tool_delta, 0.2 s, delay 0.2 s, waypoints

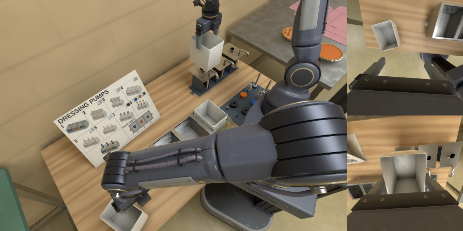R 129 573 794, 0 100 0, 76 0 64, 100. L -121 603 118, 0 100 0, 76 0 65, 110. Base. Camera 906, -4 83 55, 100 5 0

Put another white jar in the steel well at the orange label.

R436415510500500500490 L500501500
